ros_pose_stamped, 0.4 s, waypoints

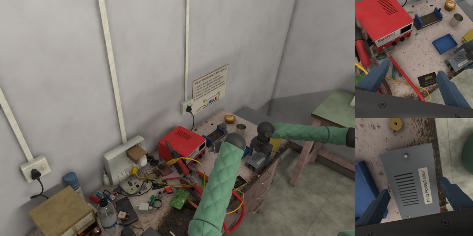R 746 -67 44, 0 1 -100, -99 -16 0, 90. L 731 257 295, 58 -34 -74, -50 -86 0, 84. Base. Camera 133 910 1095, 67 -45 -59, -56 -83 0
right_pose: {position: {x: 0.7460, y: -0.0671, z: 0.0436}, orientation: {x: -0.762, y: 0.648, z: 0.002, w: 0.003}}
right_gripper: {position: 0.0896}
left_pose: {position: {x: 0.7312, y: 0.2571, z: 0.2949}, orientation: {x: 0.901, y: -0.243, z: 0.346, w: 0.096}}
left_gripper: {position: 0.0840}
base: {forward: 0.0000, left: 0.0000, turn_left: 0.000}

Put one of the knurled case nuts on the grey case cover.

right_pose: {position: {x: 0.7495, y: -0.0868, z: 0.0722}, orientation: {x: -0.896, y: 0.444, z: -0.001, w: 0.003}}
left_pose: {position: {x: 0.7311, y: 0.2572, z: 0.2948}, orientation: {x: 0.901, y: -0.243, z: 0.346, w: 0.096}}
